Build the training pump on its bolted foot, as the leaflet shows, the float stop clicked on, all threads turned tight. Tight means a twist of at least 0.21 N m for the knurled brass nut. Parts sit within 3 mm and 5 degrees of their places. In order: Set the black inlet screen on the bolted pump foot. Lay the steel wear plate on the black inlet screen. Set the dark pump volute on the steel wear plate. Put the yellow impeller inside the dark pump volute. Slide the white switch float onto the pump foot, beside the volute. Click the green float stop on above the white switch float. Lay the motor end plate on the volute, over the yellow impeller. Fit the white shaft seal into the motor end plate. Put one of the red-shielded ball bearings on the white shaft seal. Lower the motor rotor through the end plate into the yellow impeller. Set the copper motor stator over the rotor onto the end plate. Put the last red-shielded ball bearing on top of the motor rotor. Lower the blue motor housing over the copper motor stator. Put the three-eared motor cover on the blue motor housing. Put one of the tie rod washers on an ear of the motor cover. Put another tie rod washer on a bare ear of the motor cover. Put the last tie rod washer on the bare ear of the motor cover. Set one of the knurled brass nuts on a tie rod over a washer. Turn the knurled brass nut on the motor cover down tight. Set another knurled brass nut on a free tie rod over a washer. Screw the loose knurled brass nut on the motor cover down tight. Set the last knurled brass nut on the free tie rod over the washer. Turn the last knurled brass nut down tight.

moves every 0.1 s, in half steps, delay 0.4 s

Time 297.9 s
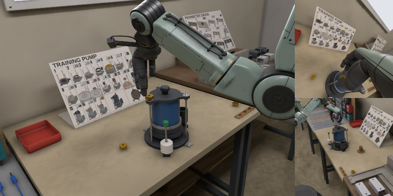C524 R487574433500600500485500599040t518526649i531585650m508585650r487549578e564552365

R462584484499462502500
R468584496500462503500
R475584507500466503500
R483586510499472504500
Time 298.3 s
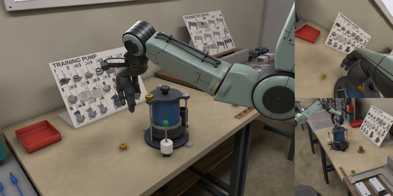C524 R476590430502600500460500592040t519526649i531585650m508585650r487548580e565552364

R490574510499480504500
R498550506499490504500
R500528503500496503500
R503516500
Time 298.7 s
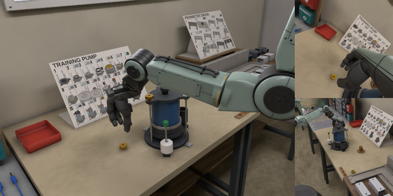C524 R470608430501600500438501578040t519526649i531585650m508585650r487548580e565552365

R500508500
R500504500
hold
R500502500
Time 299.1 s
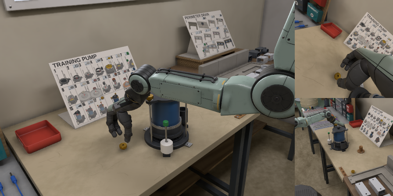C524 R469616431500600500434500575040t519526649i531585650m508585650r487548580e565552365

hold
hold
R501514498
R501528498
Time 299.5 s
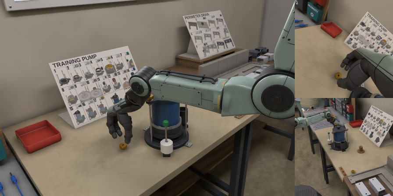C524 R469617431500600500434500575040t519526649i531585650m508585650r487548580e565552365

R501534498
R500530500
R503522500
R502514501
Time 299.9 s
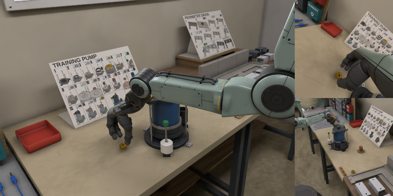C524 R469620430500600500434500575040t519526649i531585650m508585650r487548580e565552365

R500508500
hold
hold
Rt501502500i500498500m500498500
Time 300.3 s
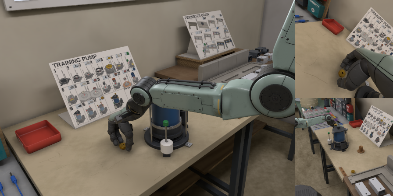C524 R469625431500600500434500575040t519526649i531585650m508585650r487548580e564552366

Rt501505500i500495500m500495500
Ri500495500m500495500
Rt500504500i500495500m500495500
Rt500504500i500495500m500495500
Rt500504500i500495500m500495500
Rt500504500i500494500m500495500
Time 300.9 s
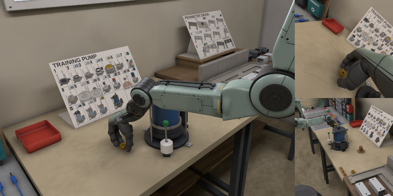C524 R469625431500600500434500575034t520529649i531582650m508582650r487548580e564552366

Rt500504500i500494500m500495500
Rt500501500i500494500m500494500
Rt500505499i499498499m500498499
Rt501515496i498495498m500495497r500500497
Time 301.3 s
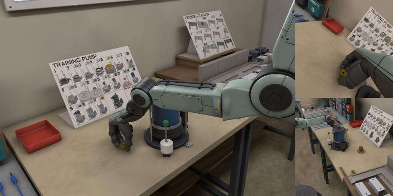C524 R469625430500600500434500575023t520533649i531576650m508576650r487548580e564552366

Rt502524493i498492496m500492495r500500496
Rt502524492i498490496m500491495
Rt502523493i498488496m499489495r500500497
R500498500r500500497
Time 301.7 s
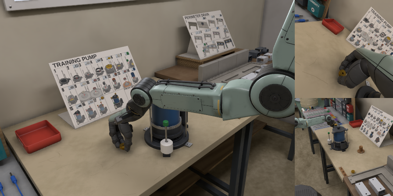C524 R469625431500600500434500575020t520533649i531573650m508573650r487548580e564552366

R500492500r500500497
R500484500m500489496r500501497
R500478500r500501497
R500476500
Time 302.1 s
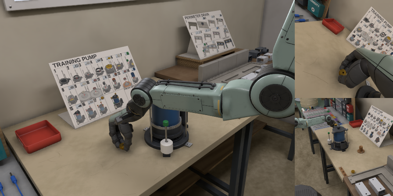C524 R469625431500600500434500575018t520536648i531573650m508573649r487548575e564552366

R500478500t501522493r500501497
R500480500
R500488500
Rr500502499
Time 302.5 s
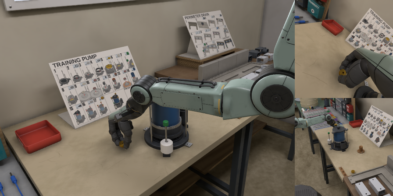C524 R469622430500600500434500575018t520536648i531573650m508573650r487549571e565552365

hold
hold
R500480500
R500456500
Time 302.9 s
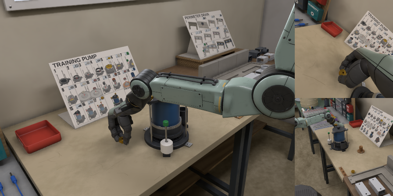C524 R469618430500600500434500575018t520536648i531573650m508573650r487551568e565552365

R500430500500496500500
R500414500500490500500
R500412503500480500500
R502422507498472499500
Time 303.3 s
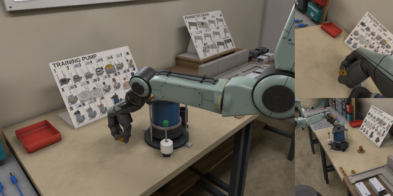C524 R469614431500600500434500575018t520536648i531573650m508573650r487552568e566552365

R507444510498468499500
R512464514501466498500
R519470519500466500500
R524468525500464500500
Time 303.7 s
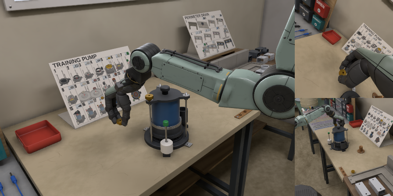C524 R470596431500600500424500565017t520536648i531573650m508573650r487552568e565552366

R532462531500464500500
R537458537497466500500
R542456541497466500500
R543456542498466499500
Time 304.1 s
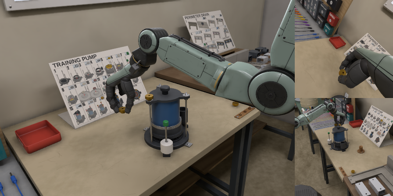C524 R474588435500600501410500543017t520536648i531573650m508573650r487552568e565551370

R545462543498466499500
R545466543497466500500
R545470543498466499500
R545474543498466499500
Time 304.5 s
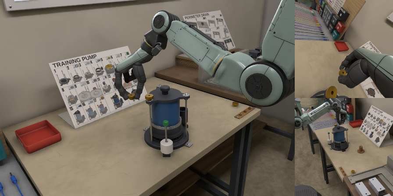C524 R482579443499600500402499517017t520536648i531573650m508573650r487552568e563549378

R545476541498466499500
R545478541498466499500
R546484539497466498500
R544492538497466498500
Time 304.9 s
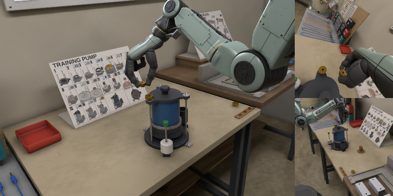C524 R492572452499600500400499491017t520536648i531573650m508573650r487552568e562545390

R536506532498472499500
R526518522500480500500
R514524511500490500500
R505522504500496497500
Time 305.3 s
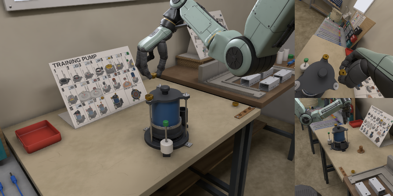C524 R502569461499600498406499465017t520536648i531573650m508573650r487552568e561540403

R500516500
R500508500
hold
R500502500
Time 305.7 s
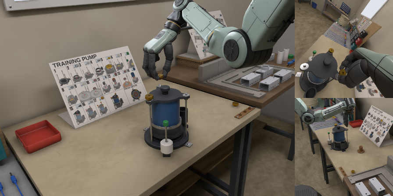C524 R506573464500600498410499456017t520536648i531573650m508573650r487552568e561538406

R500502500
hold
hold
hold
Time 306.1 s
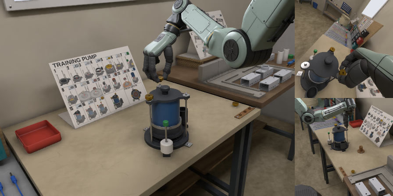C524 R506575464500600498410499456017t520536648i531573650m508573650r487552568e561538406

R501506498502500501500
R501510498502500504500
R501512498
R500512500
R500512500
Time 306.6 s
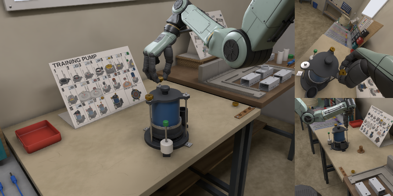C524 R506576464500600498410499456017t520536648i531573650m508573650r487552568e561538405

R500510500
hold
hold
hold
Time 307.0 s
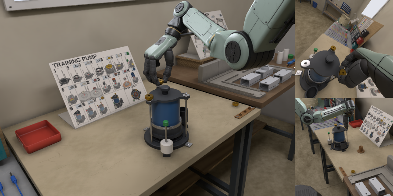C524 R506578464498600499410498456018t520536648i531573650m508573650r487552568e562539404

R501504498500538500500
R501504498500576500500
R501502498500588500500
R501504498501586498500
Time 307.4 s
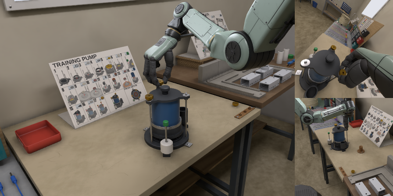C524 R506578464498600499410498456017t520536648i531573650m508573650r487552568e562539404

R500504500501582498500
R500504500500576500500
R501504498500574500500
R500504500500572500500
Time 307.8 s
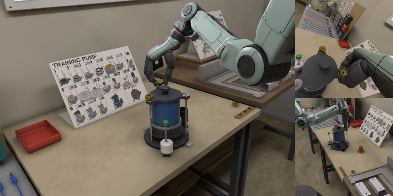C524 R506579464499600500401499515017t519536648i531573650m508573650r487552568e568547389

R500504500501570498500
R500504500501568498500
R500504500501566498500
R500504500501566498500
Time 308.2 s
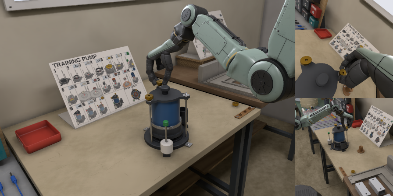C524 R506579464499600500424499566017t519536648i531573650m508573650r487552568e570551376

R500504500500568500500
R500504500500568500500
R500504500498570499500
R500504500498572499500
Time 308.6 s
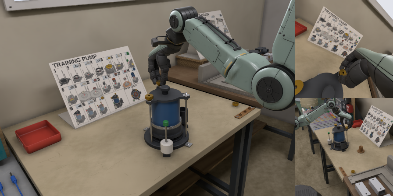C524 R506579464499600501466499594017t519536648i531573650m508573650r487552568e569551372

R500504500500576497500
R500504500500582497500
R500504500498582499500t503518495i499491497m499491496
R500504500498558499500t501507498i500497499m500496498
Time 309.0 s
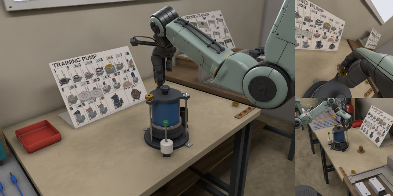C524 R506579464499600501518499598017t519536648i531573650m508573650r487552568e562550375

R502504501498528499500t500499500i500501500m501500500
Rm500501500
R500504500498502499500i499501500m500501500
Rt500500499i500501500m500501500
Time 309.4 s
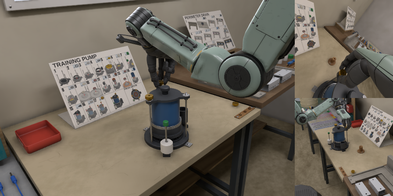C524 R506579464500600501566499575018t519536648i531573650m508573650r487552568e551545382

Rt500498500i500503500m500503500
R500500500t500494500i500508500m500509500r500499503
Rt501492500i500510500m500510500r500498506
Rt501495500m500507500r500499506
